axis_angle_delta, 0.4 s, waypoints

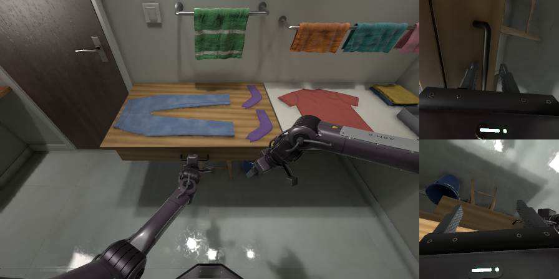R 501 -201 839, 25 13 -96, -49 87 -1, 97. L 653 78 683, 81 0 -59, -59 0 -81, 37. Base. Head 0 48. Camera 135 -2 1427, 67 0 -75, 0 -100 0

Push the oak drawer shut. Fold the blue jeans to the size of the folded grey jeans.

right position: 0.5 -1.6 -0.3; rotation: -0.13 -0.27 0.95 3.0; gripper: 9.0
left position: -2.6 0.0 2.7; rotation: 0.10 -0.99 0.03 1.0; gripper: 5.5
base: 0.0 0.0 0.0
